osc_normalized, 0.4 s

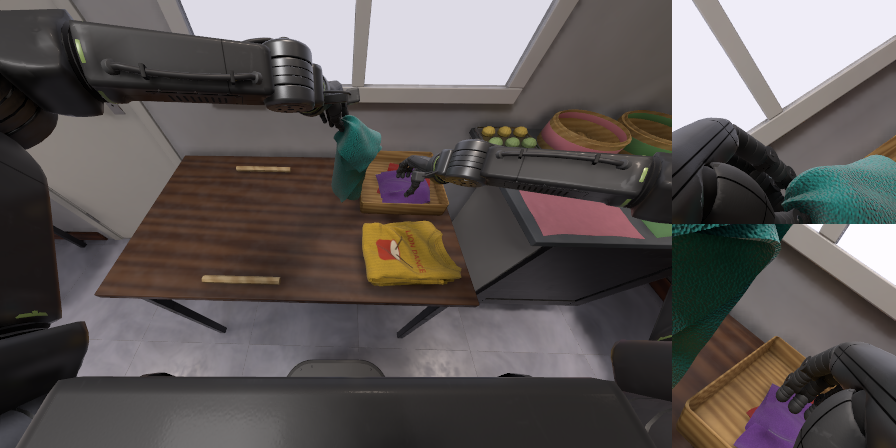R 572 -183 957, 10 21 -97, 98 13 13, 50, tips 13 8 104, 18 70 105, 4 71 106, -11 71 102, -24 73 92. L 593 -15 1117, 22 -28 -93, -96 12 -27, 7, tips 14 -29 104, 20 -50 106, 4 -47 105, -11 -41 103, -23 -43 92. Base. Head 0 54. Camera 139 -5 1382, 58 0 -81, 0 -100 0

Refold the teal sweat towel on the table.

[-0.031, 0.012, 0.021, 0.001, -0.006, 0.000, -0.26, 0.000, 0.000, 0.000, 0.000, 0.000, 0.000, 0.000, 0.000, 0.000, 0.000, 0.000, 0.000, 0.000, 0.000, 0.000, -0.037, 0.015, 0.020, 0.001, -0.005, 0.000, 1.00, 0.000, 0.000, 0.000, 0.000, 0.000, 0.000, 0.000, 0.000, 0.000, 0.000, 0.000, 0.000, 0.000, 0.000, 0.000, -0.590, 0.126, 0.000, 0.000, 0.000]
